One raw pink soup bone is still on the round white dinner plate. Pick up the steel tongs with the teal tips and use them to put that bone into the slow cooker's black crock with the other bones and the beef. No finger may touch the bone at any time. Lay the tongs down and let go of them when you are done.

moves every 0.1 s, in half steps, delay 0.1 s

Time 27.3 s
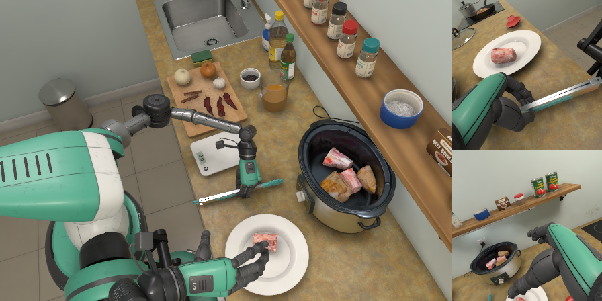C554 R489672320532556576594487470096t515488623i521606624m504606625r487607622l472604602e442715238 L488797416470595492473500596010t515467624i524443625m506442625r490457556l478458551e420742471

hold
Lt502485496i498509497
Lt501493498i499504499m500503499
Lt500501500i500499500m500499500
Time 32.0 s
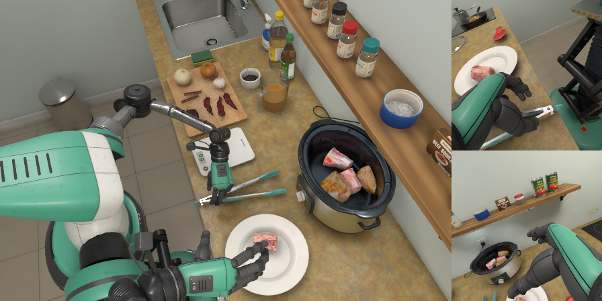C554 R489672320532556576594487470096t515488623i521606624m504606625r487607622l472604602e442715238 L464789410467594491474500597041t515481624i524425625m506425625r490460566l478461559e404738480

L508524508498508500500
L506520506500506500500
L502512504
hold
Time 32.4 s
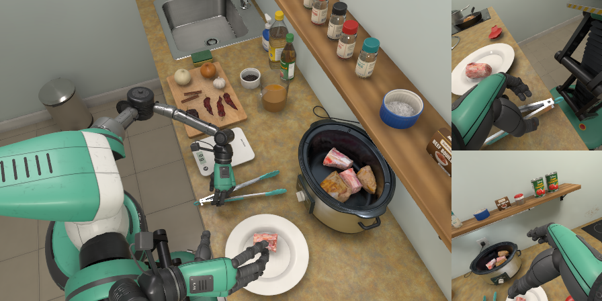C554 R489672320532556576594487470096t515488623i521606624m504606625r487607622l472604602e442715238 L465793411466594492478500598041t515481624i524425625m506425625r490460566l478461559e405740479

L500502500
hold
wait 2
L500504500
L500508500
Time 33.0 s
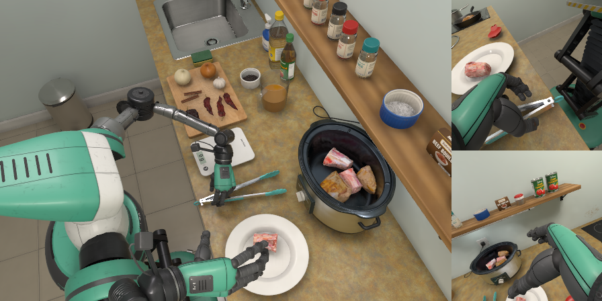C554 R489672320532556576594487470096t515488623i521606624m504606625r487607622l472604602e442715238 L465794411466594493478500598041t515481624i524425625m506425625r490460566l478461559e405740478

L500512500
L500512500
L498512500
L498512500
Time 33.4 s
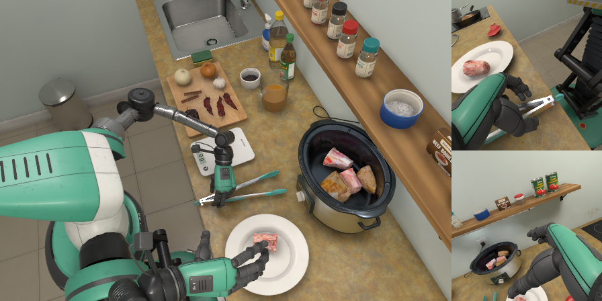C554 R489672320532556576594487470096t515488623i521606624m504606625r487607622l472604602e442715238 L465796411466594493478500598041t515481624i524425625m506425625r490460566l478461559e405741478

L500510500
L500510500
L500512500
L500512500
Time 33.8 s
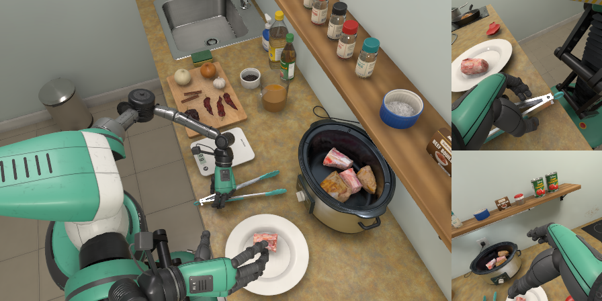C554 R489672320532556576594487470096t515488623i521606624m504606625r487607622l472604602e442715238 L465799411466594493478500598041t515481624i524425625m506425625r490460566l478461559e405742478

L500498500
Lm499498502
hold
hold
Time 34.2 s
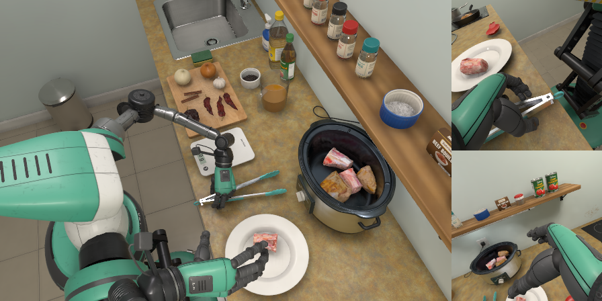C554 R489672320532556576594487470096t515488623i521606624m504606625r487607622l472604602e442715238 L465799411466594492478500598041t515481624i524425625m506425625r490460566l478461559e405742478

hold
hold
L500498500
L500494500
hold
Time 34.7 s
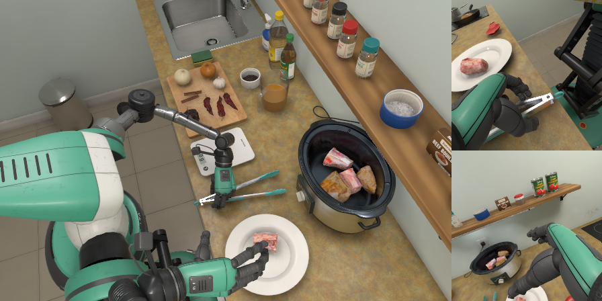C554 R489672320532556576594487470096t515488623i521606624m504606625r487607622l472604602e442715238 L465798411466594493478500598041t515481624i524425625m506424626r490460566l478461559e405742478

Lm500500499
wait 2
Lt500495500i500505500m500505500
Lm500504500
Li500505500m500504500
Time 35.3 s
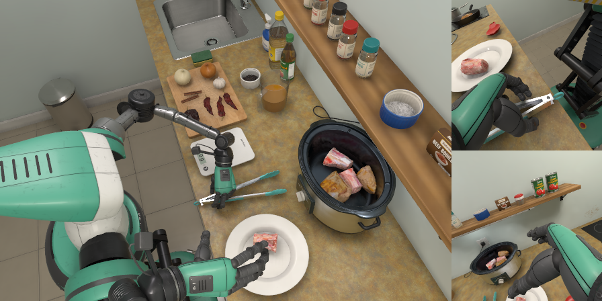C554 R489672320532556576594487470096t515488623i521606624m504606625r487607622l472604602e442715238 L465798411466594493478500598037t515480624i524427625m506427625r490460566l478461559e405742478

Lt500496500i500505500m500504500
Lt500496500i500505500m500504500
Li500505500m500504500
Lt500499500i500505500m500505500
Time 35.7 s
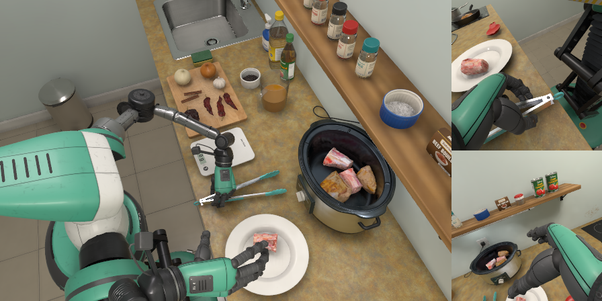C554 R489672320532556576594487470096t515488623i521606624m504606625r487607622l472604602e442715238 L465798411466594493478500598028t516475624i524433625m506431625r490460566l478461559e405742478

Lt500498500i500501500m500501500r500500499
Lt500493498i500502499m500502499r500500498l501500499
Lt500489498i499502499m500502499r500500497l501500497
Li499503499r500500497
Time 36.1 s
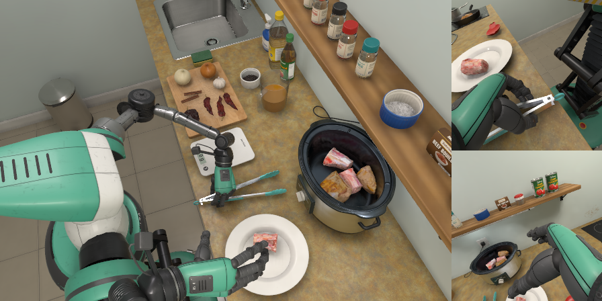C554 R489672320532556576594487470096t515488623i521606624m504606625r487607622l472604602e442715238 L465798411466594493478500598026t515475624i524434625m506432625r490460565l479461559e405742478

Lt500490498i499505499m500505499r500500497
Lm500505498r500500497l501499498
Li500506499r500500497l501499498
Lr500500497l500500498
L502496500498500502500r500500497l500500498
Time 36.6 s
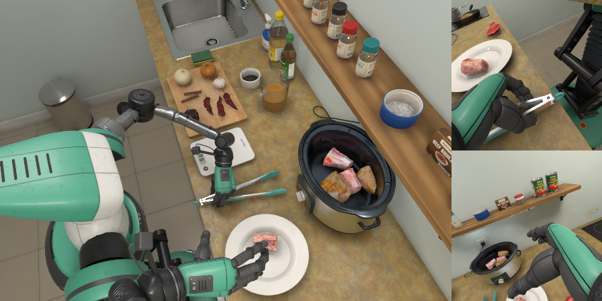C554 R489672320532556576594487470096t515488623i521606624m504606625r487607622l472604602e442715238 L465798411466594493478500598025t515474624i524435626m506432625r490460561l479460555e405742478

L502488500498500504500
L504476500498500510500t501491498r500499498l500499498
L506462500496500518500
L510446498494500524500
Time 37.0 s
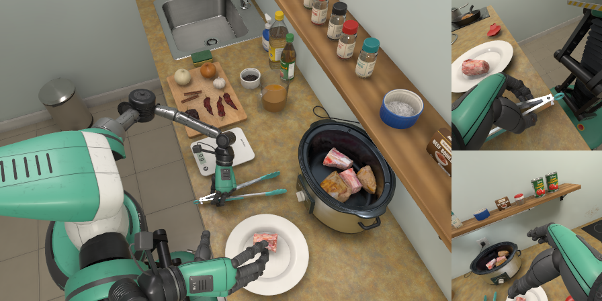C554 R489672320532556576594487470096t515488623i521606624m504606625r487607622l472604602e442715238 L465794411461592491478500598025t515474624i524435626m506432625r490460558l479460552e408742477

L512432498491498530500r499499499l500499499
L514426498489498536500
L514426498489498536500
L516426496489496536500m500504499r500499499e540486483
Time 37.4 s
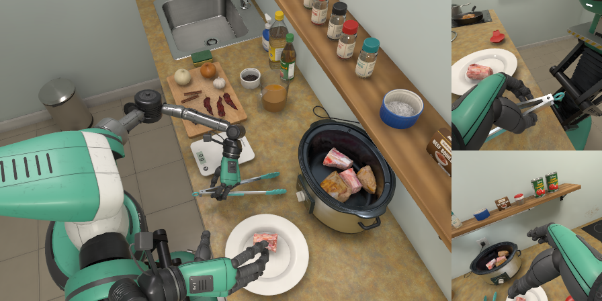C554 R489672320532556576594487470096t515488623i521606624m504606625r487607622l472604602e442715238 L467780410442580485477501597025t515474624i524435626m506432625r490459557l478459551e416740474

L518424496489494536500e538484483
L520424496489494538500e536488481
L522426496487492536500e534490481
L526428498489492532500
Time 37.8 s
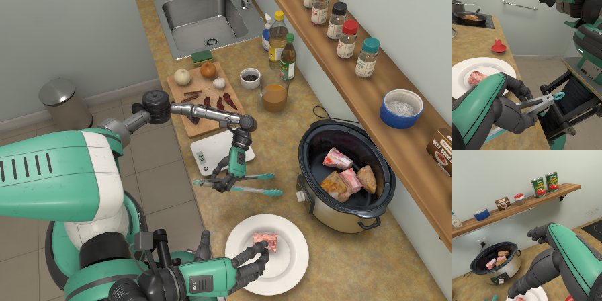C554 R489672320532556576594487470096t515488623i521606624m504606625r487607622l472604602e442716238 L470764409424561477472501596025t515474624i524435626m506432625r490458556l478459551e423737470

L532428501492490528500
L540430505492486522500
L548430509492482518500
L554432513494480512500
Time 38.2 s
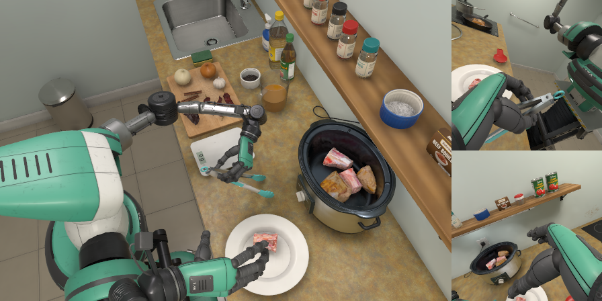C554 R489672320532556576594487470096t515488623i521606624m504606625r487607622l472604602e442716239 L478748409416544467463501593025t515474624i524435626m506432625r490458556l478459551e429735466

L558438515496476508500
L560442517498470506500e514470494
L562446521496466504500e510472498
L558452521496464504500e504484500
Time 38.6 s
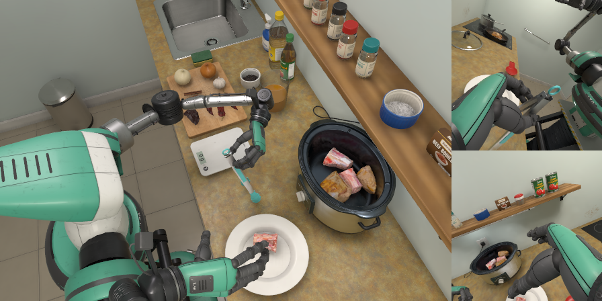C554 R489672320532556576594487470096t515488623i521606624m504606625r487607622l472604602e442715238 L490735411422538450446500584025t515474624i524435626m506432625r490458556l478459551e433729464

L552458515498464504500e498496502
L544462507498462504500e488506510
L536468499498462502500e476512518
L524474490498460502500t503491498r500499499e463514529
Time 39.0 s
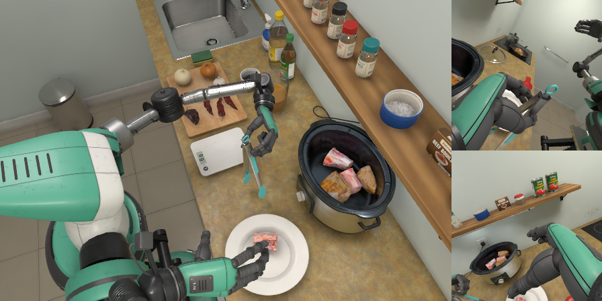C554 R489672320532556576594487470096t515488623i521606624m504606625r487607622l472604602e442715238 L502727413437535430426500567025t515474624i524435626m506432625r490458556l478459551e431729466

L512480482500460502500
L504482476500460500500
L502484472500460500500
L503486470500460500500
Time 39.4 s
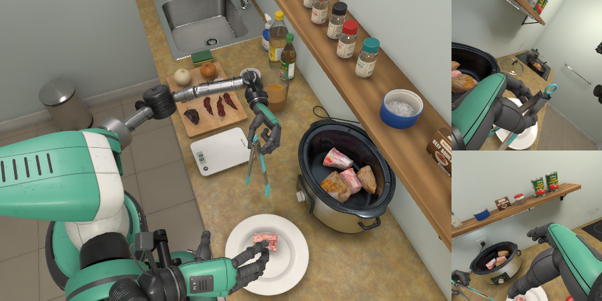C554 R489672320532556576595487470096t515488623i521606624m504606625r487607622l472604602e442715238 L506723408460535415410501543025t516474624i524435626m506433625r490457556l478459551e421731473

L503486468500460502500
L503486468500460502500
L503486468500460500500
L503486470500462500500
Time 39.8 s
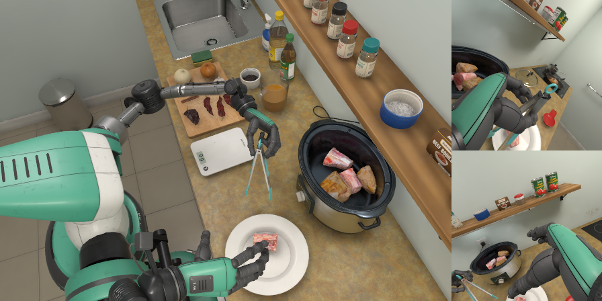C554 R489672320532556576595487470096t515488623i521606624m504606625r487607622l472604602e442715238 L507720401485535407401500516025t516474624i524435626m506433625r490457556l478459551e412729478

L503486470500462500500
L503486470500462500500
L501486468498462502500
L501488468498464502500
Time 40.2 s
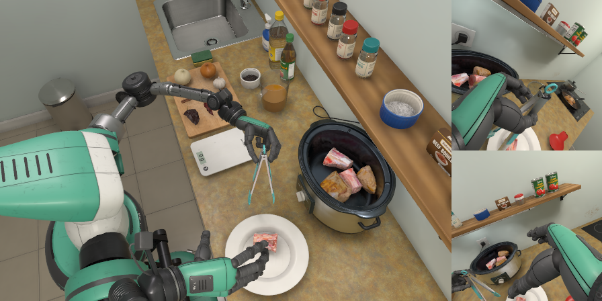C554 R489672320532556576594487470096t515488623i521606624m504606625r487607622l472604602e442715238 L509717395512535407401501488025t516474624i524435626m506433625r490457556l478459551e407720481

L501492466500464502500
L503498466502464502500
L505500466500462502500
L507500466500460500500t500491498
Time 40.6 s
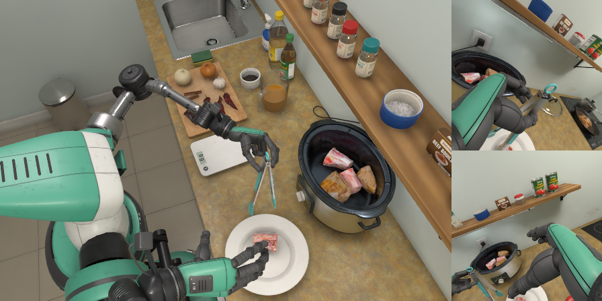C554 R489672320532556576594487470096t515488623i521606624m504606625r487607622l472604602e442715238 L510716388535535413407500463025t516474624i524435626m506433625r490457556l478459551e411717480

L507500464500458500500
L507500464502458500500e567496465
L507502464502460500500
L507502464500460500500
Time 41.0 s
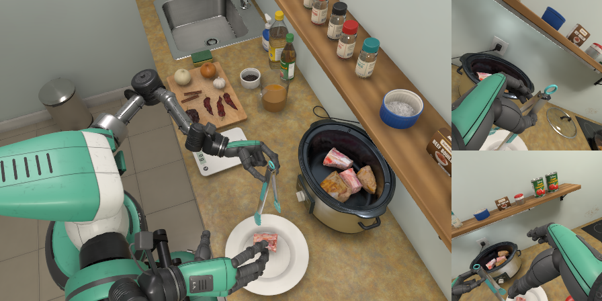C554 R489672320532556576594487470096t515488623i521606624m504606625r487607622l472604602e442715238 L512716381559535427422501437024t515474624i524435626m506433625r490457556l478459551e424717472

L507502462500460500500
L507502462502460500500e581500421
L509502462502460502500e577508415
L509504462502462502500
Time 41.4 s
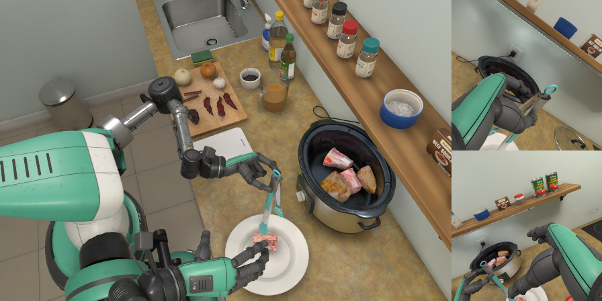C554 R489672320532556576594487470096t515488623i521606624m504606625r487607622l472604602e442715238 L513716374577534446443501418024t515474624i524435626m506433625r490457556l478459551e440717457

L509502462502462500500
L507500464500464500500
L505502470500468500500
L504500476500474500500t503491498i499505498
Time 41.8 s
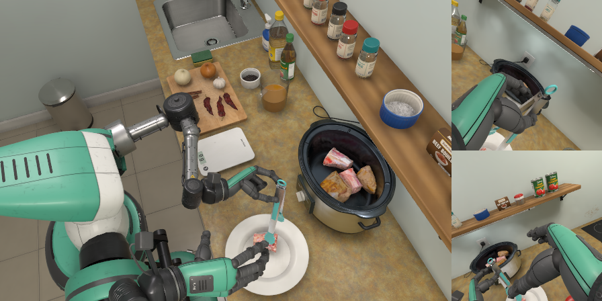C554 R489672320532556576594487470096t515488623i521606624m504606625r487607622l472604602e442715238 L515716368588534468466500406024t515474624i524435626m506433625r490457556l478459551e451716439

L502500484500482500500
L500498492500490500500
L500498498
hold
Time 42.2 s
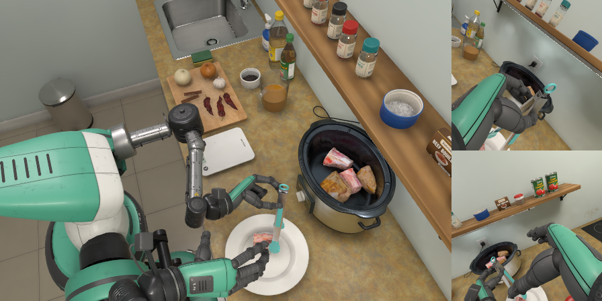C554 R489672320532556576594487470096t515488623i521606624m504606625r487607622l472604602e442715238 L516716365592534479477500403024t517474624i524435625m506433625r490457556l478459551e453716432

hold
hold
L498504502
L498510504t500492498i499504499m500503499
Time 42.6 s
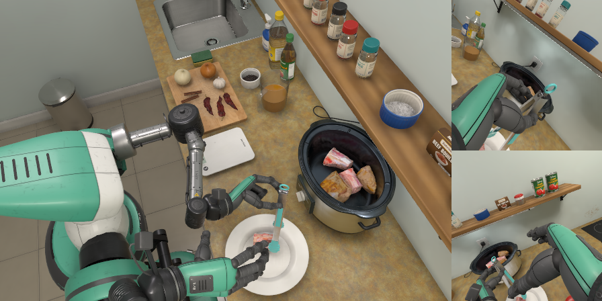C554 R489672320532556576594487470096t515488623i521606624m504606625r487607622l472604602e442715238 L516716365592534479477500403024t517474624i524435625m506433625r490457556l478459551e453716432

L496518508e498504508
L496526510t500493498m500502499e496504514
L496532508r500500501
L498538504
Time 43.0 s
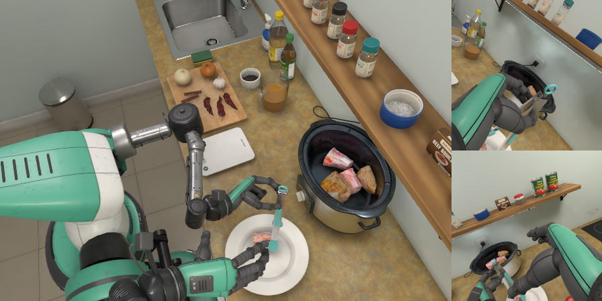C554 R489672320532556576595487470096t515488623i521606624m504606625r487607622l472604602e442715238 L515721366592534479477500403025t515474624i523435625m506433625r490457556l478459551e452717434

L498544502t502493499l500500501
L500546500e500534498
L500544500e498546498
L498540500i500503500r500500501e496550498
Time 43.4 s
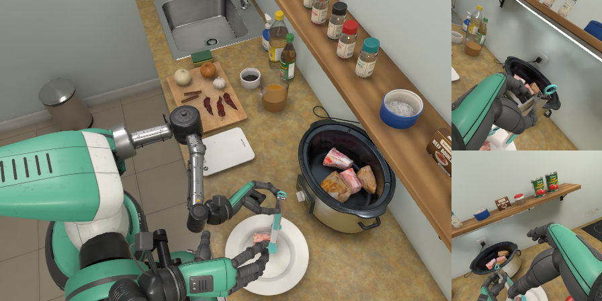C554 R489672320532556576594487470096t515488623i521606624m504606625r487607622l472604602e442715238 L515730367592534478477500403025t516474624i523435625m506433625r490457557l478459552e452725435

L498528500e496538498
L498518500i500504499e498526496
L500512500502500502500t497494499e498516498
hold
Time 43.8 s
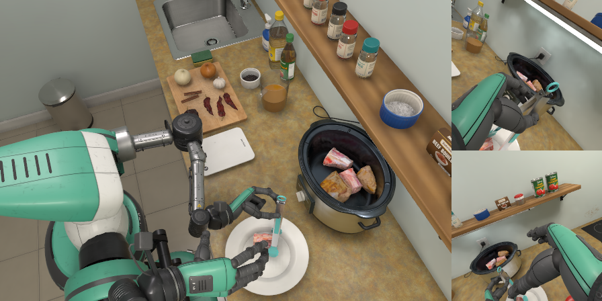C554 R489672320532556576594487470096t515488623i521606624m504606625r487607622l472604602e442716238 L515735367592534478477500403025t519474625i524435626m506433625r490457558l478459552e451731434

hold
hold
L500498502
L500492502t496493498i499503499m500501500e500510498
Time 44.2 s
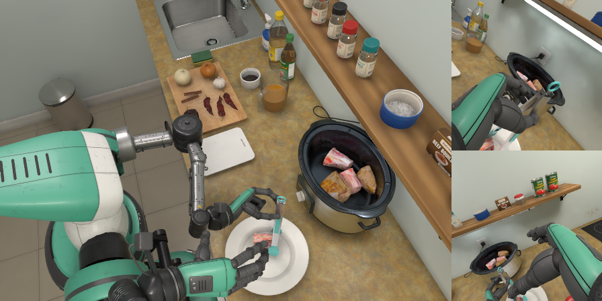C554 R489672320532556576594487470096t515488623i521606624m504606625r487607622l472604602e442716239 L515735367592534479477501403025t518475625i524435625m506433625r490457558l478459552e451731434

L502486500e500514496
L502484498e500512494
L504486498
L504494496t502493498m500503499
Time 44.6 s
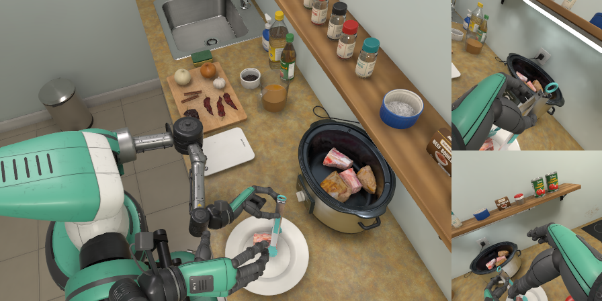C554 R489672320532556576594487470096t515488623i521606624m504606625r487607622l472604602e442715238 L515733367591535479477500403026t514474624i523435625m506432625r490457558l478459552e451733433

L502504496
L500510498e498518496
L500514500e496524496
L500510500e494524500
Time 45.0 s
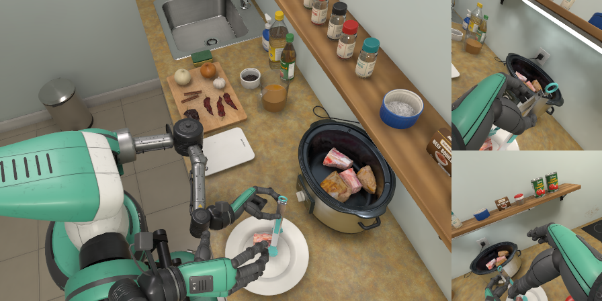C554 R489672320532556576594487470096t515488623i521606624m504606625r487607622l472604602e442715238 L516734366591535479477500403026t515474624i523434625m507432625r490457558l478459552e451736432

L500506500
hold
L500504500500500500500
hold
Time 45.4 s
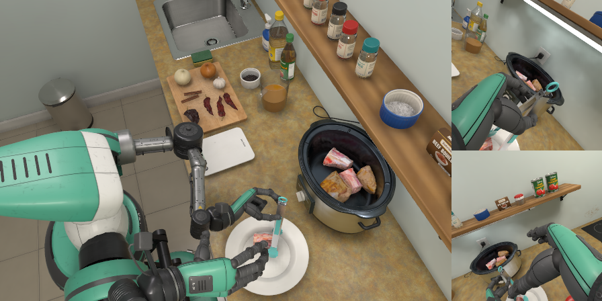C554 R489672320532556576594487470096t515488623i521606624m504606625r487607622l472604602e442716239 L516734366592534479477500403026t516474624i523435625m507432625r490457558l478459552e450737432

hold
L500498502
L500492502
L502486502
L502480496e502504488
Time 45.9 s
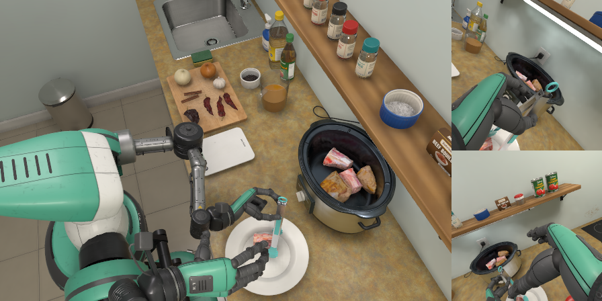C554 R489672320532556576594487470096t515488623i521606624m504606625r487607622l472604602e442716238 L516734366591534479477500403026t515474624i523435625m507432625r490457558l478459552e451737432

L502482484500498496500e491566456
L504494490500492498500e471622427
L502510502500490500500e471596443
L502518508502492500500e484536482
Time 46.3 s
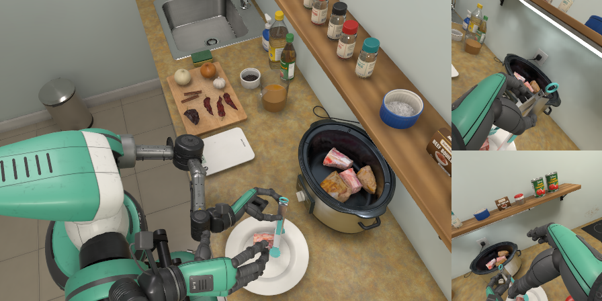C554 R489672320532556576594487470096t515488623i521606624m504606625r487607622l472604602e442715238 L517732365592535482481500402026t515474624i523435625m507432625r490457558l478459552e447753422

L500516504e496506500
L500514502e498504502
Le498504502
hold
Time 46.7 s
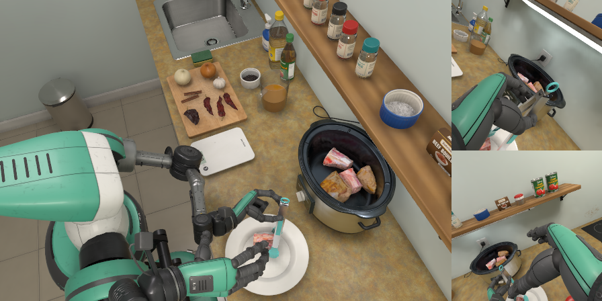C554 R489672321532556576594487470096t515488623i521606624m504606625r487607622l472604602e442715238 L517735366593534484483501401026t516475624i523435625m507432625r490457558l478459552e446754422

hold
hold
L500508502t501494499
L500516502i500503500m499502500l501501501
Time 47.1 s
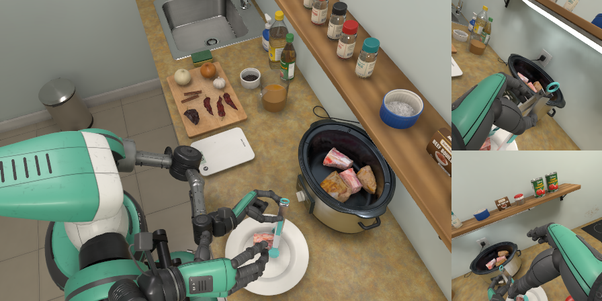C554 R489672320532556576594487470096t515488623i521606624m504606625r487607622l472604602e442715238 L517735366593534484483501401026t516475624i523435625m507432625r490457558l478459552e446754422

L500528500t499495500i500502500r500501501
L500540500t497495500r500501502l501501502
L498548500t496495499m500502499
L498552500r500500502l500500502
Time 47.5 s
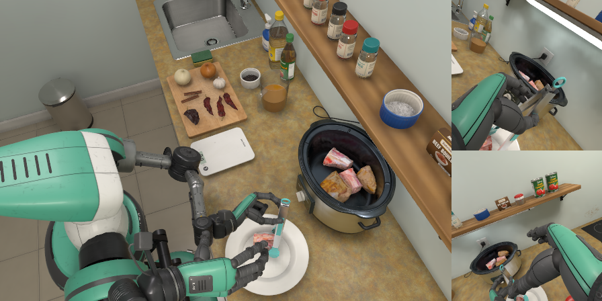C554 R489672320532556576594487470096t515488623i521606624m504606625r487607622l472604602e442716238 L516740366593533484483501401031t518478625i524433626m506430626r490458559l479460554e444758423

L500554500e474538496
L500554498t497492499r500501501e468546489
L498556498i499505499r500501501e466546489
L498556498l501501501
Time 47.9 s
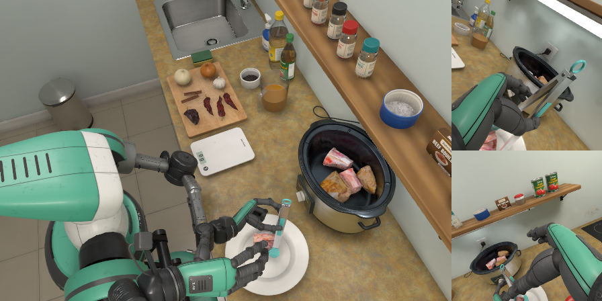C554 R489672320532556576594487470096t515488623i521606624m504606625r487607622l472604602e442716239 L516749365593533484483501401038t518482625i525430626m507428626r490459561l478460555e438766422

L500554500
L500548500e478526498
L500536500e478526494
L500522500e482520492
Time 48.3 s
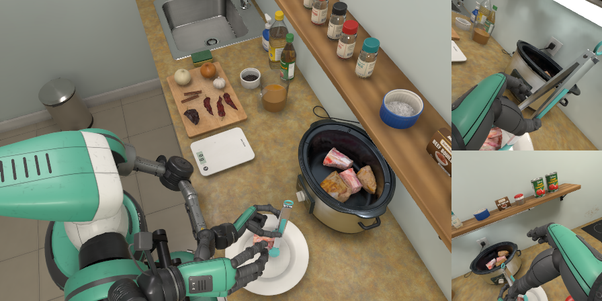C554 R489672320532556576594487470096t515488623i521606624m504606625r487607622l472604602e442715238 L516758365593533485483501401043t519485626i525428627m507426626r490459562l479461556e434770421

L500506500
L500498498
L500496498
L500494500
